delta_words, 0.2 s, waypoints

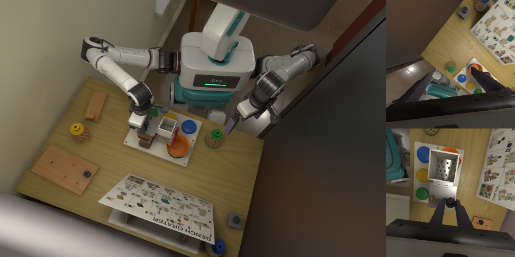R -82 963 424, 0 100 -1, -31 -1 -95, 29. L 293 812 397, 0 100 0, -85 0 -52, 128. Base. Camera 1171, 12 91 40, 99 -13 0

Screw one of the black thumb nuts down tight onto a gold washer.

R right 1 away 1 open 15 L right 0 B500500500
